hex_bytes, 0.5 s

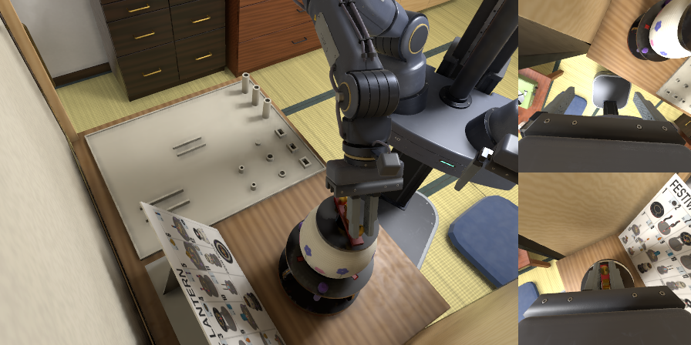R 208 550 285, 10 82 -56, -98 0 -18, 15. L 445 522 333, 0 100 0, -83 0 55, 110. Base. Camera 861, 5 81 58, 100 -7 0

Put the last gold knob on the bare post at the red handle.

7C27FB8587E480D7ECFFF800800800800800800000800800800
